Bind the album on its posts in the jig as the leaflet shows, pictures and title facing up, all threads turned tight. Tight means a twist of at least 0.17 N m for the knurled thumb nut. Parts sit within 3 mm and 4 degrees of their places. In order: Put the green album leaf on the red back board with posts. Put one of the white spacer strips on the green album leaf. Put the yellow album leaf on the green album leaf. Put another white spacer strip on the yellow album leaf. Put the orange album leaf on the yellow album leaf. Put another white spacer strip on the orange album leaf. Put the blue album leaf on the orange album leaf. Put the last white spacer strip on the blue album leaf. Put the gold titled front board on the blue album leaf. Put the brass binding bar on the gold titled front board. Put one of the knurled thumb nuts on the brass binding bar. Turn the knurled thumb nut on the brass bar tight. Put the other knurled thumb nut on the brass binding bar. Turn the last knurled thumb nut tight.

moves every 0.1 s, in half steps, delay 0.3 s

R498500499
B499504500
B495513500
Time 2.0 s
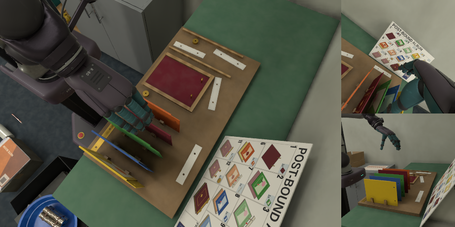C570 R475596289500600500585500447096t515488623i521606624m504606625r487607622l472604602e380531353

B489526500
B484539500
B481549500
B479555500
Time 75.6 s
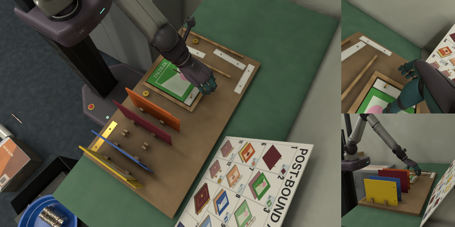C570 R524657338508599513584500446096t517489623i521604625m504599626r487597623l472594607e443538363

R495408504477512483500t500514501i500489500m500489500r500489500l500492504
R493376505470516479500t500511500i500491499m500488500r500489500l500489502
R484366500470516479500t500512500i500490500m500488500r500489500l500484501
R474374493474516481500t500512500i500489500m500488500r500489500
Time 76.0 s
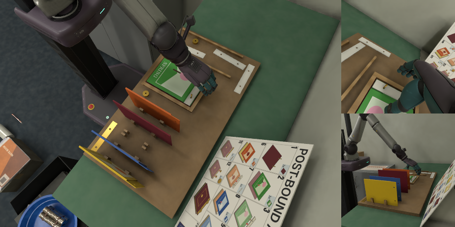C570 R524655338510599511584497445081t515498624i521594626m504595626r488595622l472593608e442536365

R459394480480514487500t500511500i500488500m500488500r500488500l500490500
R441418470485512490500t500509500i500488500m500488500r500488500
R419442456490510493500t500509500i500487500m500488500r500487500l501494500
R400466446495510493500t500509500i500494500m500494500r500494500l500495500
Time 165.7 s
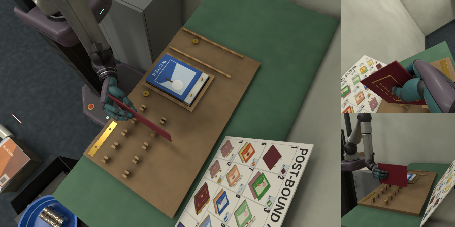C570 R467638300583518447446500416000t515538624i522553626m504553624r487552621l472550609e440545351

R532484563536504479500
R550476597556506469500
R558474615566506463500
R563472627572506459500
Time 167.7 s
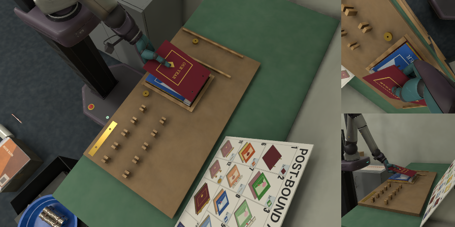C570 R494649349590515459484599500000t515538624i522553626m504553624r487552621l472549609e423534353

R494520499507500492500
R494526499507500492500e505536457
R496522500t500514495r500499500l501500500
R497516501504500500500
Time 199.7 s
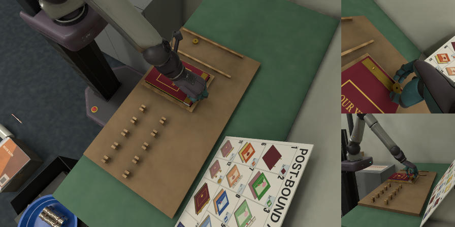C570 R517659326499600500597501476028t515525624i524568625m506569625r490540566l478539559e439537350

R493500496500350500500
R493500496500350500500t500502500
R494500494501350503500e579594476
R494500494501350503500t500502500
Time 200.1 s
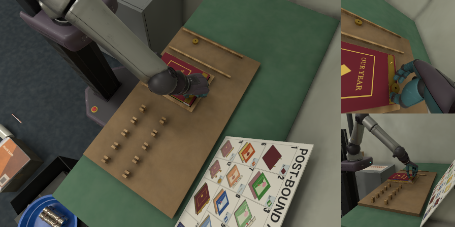C570 R517659326501600499582500557029t515524625i524568625m506569625r490540566l478539559e437546338

R496500495501358503500
R496498498501396503500t500500499
R498498499t500499500
Rt500499500
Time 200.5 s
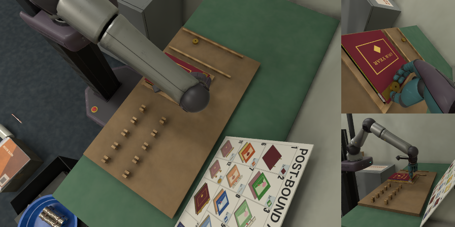C570 R516659326501600499511500599028t515526625i524568625m506569625r490540566l478539559e448560333

hold
hold
hold
R497500501t500505500i500495500m500496500
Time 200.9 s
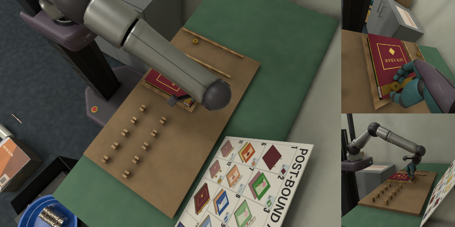C570 R516659326500600500477500597028t515525624i524568625m506569625r490540566l478539559e456567334

hold
Rt500505500i500495500m500496500
R497500501500502500500t500499500i500495500m500495500
Rt500499500i500499500
R497500501500504500500m500495500
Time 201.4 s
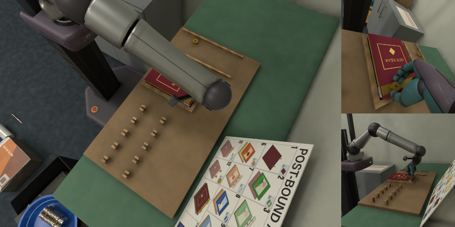C570 R516659326500600500477500597022t515528624i524564625m506566625r490540566l478539559e456568335

R498500499498506499500t501509498i499496499m500499499r500500499
R498500499498512499500t502515496i499493498m500496498r500500497l501500497
R498500499500528500500
R497498501500552500500t502514496i499492497m500494497r500500497
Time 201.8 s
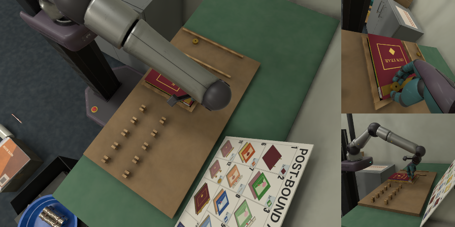C570 R516659326500600500478500597020t515527625i524563626m506562626r490540566l478539559e456568334

R497498501500588500500r500500497l501501497
R499498502501622498500
R499498502501644498500t502514496r500500497l501501498
R499498502501654498500t502517495i498492498m499494498r500501497l500500498e427408526
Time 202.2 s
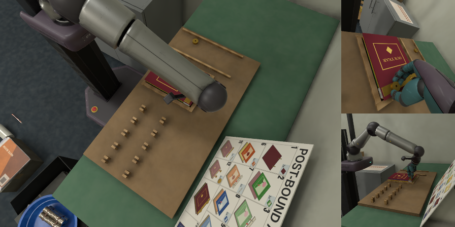C570 R516659326500600500491500600017t515530624i524561625m507562625r490540563l479539557e453566334

R500498500501658498500t503519494i498491497m499493497l500500498
R498498499499658497500t503520494i498490497r500501498
R498498499498658499500r500501498l500501499
R496498498498658499500l500501499
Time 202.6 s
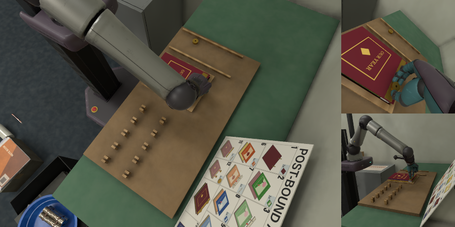C570 R516659326500600500560500580016t514530624i524561625m506561624r490540559l479540554e441553334

R496498500498656499500
R496498498498654499500r500501499l500501499e562458604
R496498498498650499500
R497496496498646499500e581492594
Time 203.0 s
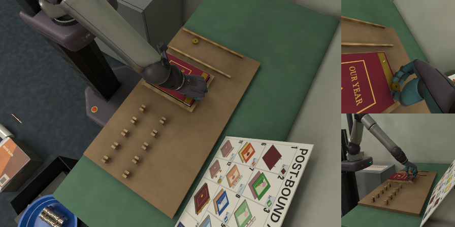C570 R517659326500600500600500504016t515530624i524561625m506561624r490541557l479541552e436541343

R496498498497648501500
R496498498499652502500
R496498500499656502500
R495498502499656502500
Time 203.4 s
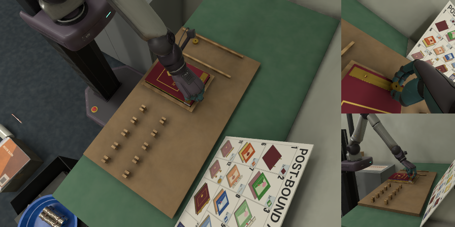C570 R517659326501600500568500427016t515530624i524561625m506561624r490542556l478542551e446536359

R496500503500658500500
R496498503502658501500
R496500503502658501500
R496500503502656501500
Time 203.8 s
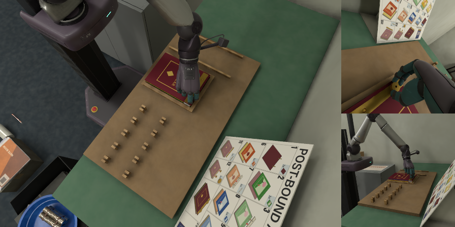C570 R516659325501600499489500401016t515529624i524560625m506560624r490542556l478542551e458542363

R498498504502620501500t503521493m500495499r499501499
R497498501502572501500
hold
hold
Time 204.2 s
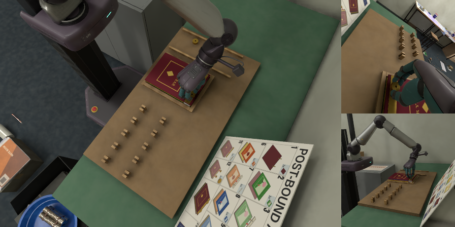C570 R516659325501600499415500447016t515529624i524560625m506560624r490542556l478542551e468555360

hold
R498500499500500500500
hold
Rt501514496i498494498m500497498
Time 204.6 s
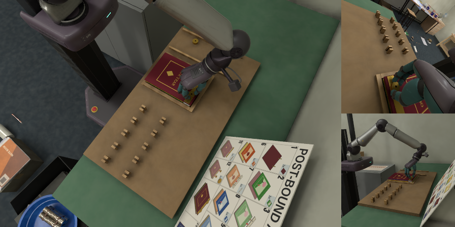C570 R516659326500600499403500476016t515530624i524560625m506560625r490543556l478542551e471560357

Rt500503500i500499500m500499500
R499500497501494498500t500498500i500501500m500502500
R501500498501492498500t500497500i500503500m500504500
R501500498501476498500t500495499i500507499m500507500r500500501l500500501
R501500498500438500500i500507500m500506501r500498504l500498504
R500498500498396499500t500499500i500504500m500504500r500499503l500499503
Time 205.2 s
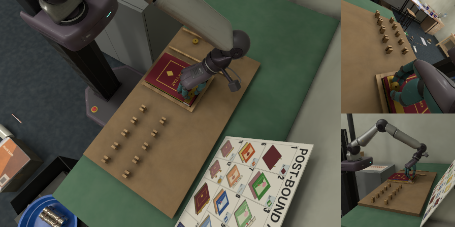C570 R516659326500600500403500475019t515527625i525562626m506561625r490543556l478542551e471561357

R500498500498366499500i499501500r500498506l501498505
R499496502500354500500t500502500l501500503
R499496502499350502500r500500504l500500503
R499498502499350502500r500500502l500500502
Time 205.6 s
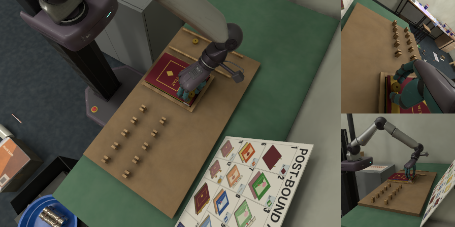C570 R516660325500600500419500442030t515524624i524568625m506568625r490541559l478540554e469556359

R501498503500348500500r500500502e429436505
R500498504500348500500r500500502l501500501
R498498504500348500500l501500501
R495498504500350500500
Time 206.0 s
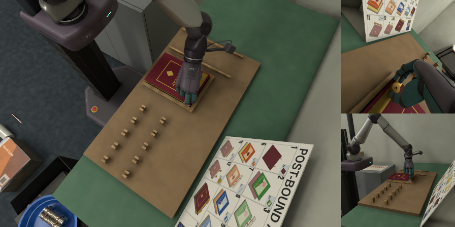C570 R516659325500600499489499401029t515525624i523568625m506568625r490540564l478540558e459544361

R493500505502352501500l500499501
R491500504502354501500t499502500
R490500501502352501500
R494498499500350500500e442544401
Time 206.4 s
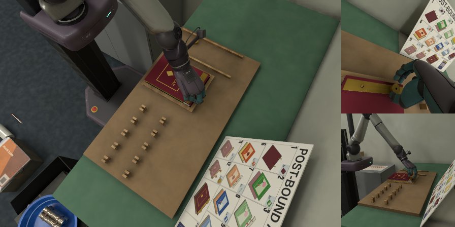C570 R517659325500600499567499426029t516524624i523568625m506568625r490541566l479540559e448536360

R494498499501350498500
R495496497501350498500
R495498497503350499500
R494498494502350501500e549584451
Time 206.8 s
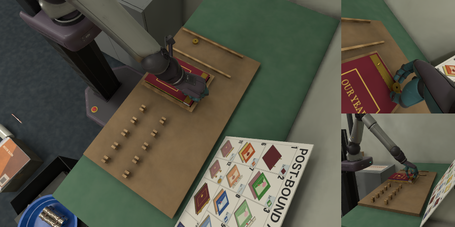C570 R517660326499600499600501500028t515525624i523568625m506568625r490540566l478539560e437539345

R494500494502350501500t500501500e566590465
R495500497500350500500
R495500497499350502500
R496498498501360503500
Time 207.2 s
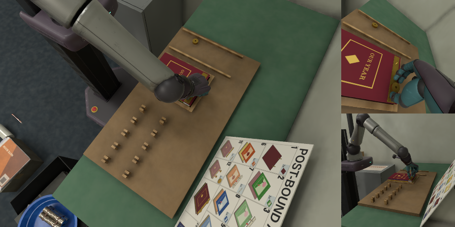C570 R516659326500600499566500575028t515525625i523568625m506568625r490540566l478539560e438550335

R497498496501402503500
R498498499501446503500t500499500
hold
hold
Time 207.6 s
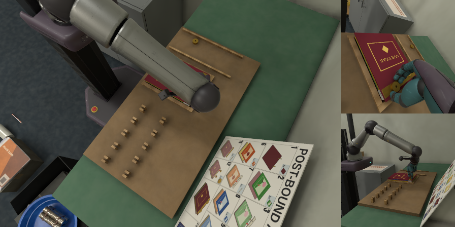C570 R516659326501600499491501600028t515526625i523568625m506568625r490540566l478539560e451564333

hold
Rt500502500
R498498499500502500500t500506500i500496501m500496501
R498498499500504500500
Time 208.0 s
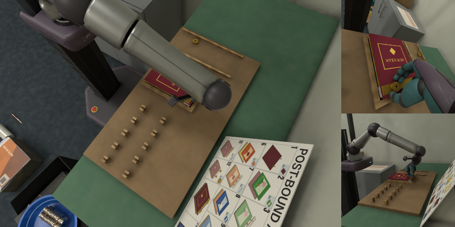C570 R516659326500600500476500597028t515525625i523568625m506568625r490540566l478539560e455568334

Rt500505500i500495500m500495500
Rt500499500i500493500m500494500
R499498502500504500500i500493500m500494500
Rt501506499i500497499m500499499
R498500499500506500500t501516496i499496497m500497497r500500498l501501498
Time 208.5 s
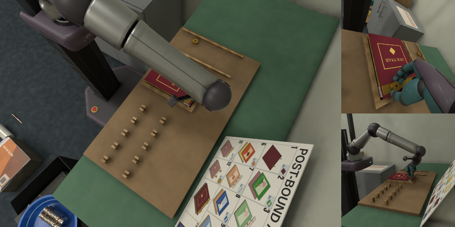C570 R516659325500600500477500597020t515529625i524565626m506564626r490540566l478539560e455568334

R498500499500510500500t502523493i498493496m500494496r500500497
R497498501500528500500i498490496m500492496r500500497l501501497
R496498503500552500500i498489497m500491497r500500497
R498498504498590499500t503520493r500500497l500500498
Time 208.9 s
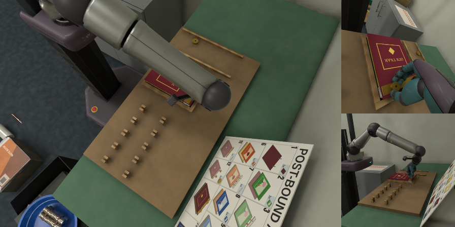C570 R516659326500600500479500598018t515530625i524563626m506562625r490540565l478539559e455568334

R499498502499622497500r500500497l500500498
R499498502501644498500r500500497l500500498
R499498502501654498500e425410525
R499498502501656498500r500501497l500501498
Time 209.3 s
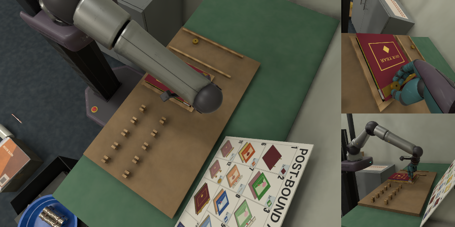C570 R516660325500600499504501600016t514531624i524562625m506562625r490541562l479540556e451564333

R499498502501658498500
R498498499498658499500
R496498498498658499500m499493497r500501499l500501498
R496498498498652499500
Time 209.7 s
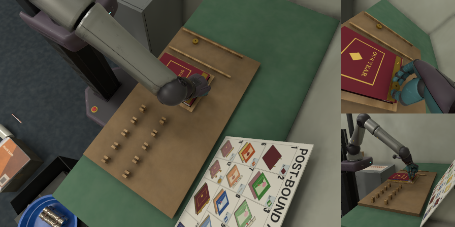C570 R516659326500600500576500564016t515531624i524562626m506561625r490541559l478540553e438550335

R496498498498646499500e568456609
R497498496498636499500t503521493r500501499
R499496497496628500500e573488592
R497496496496622500500
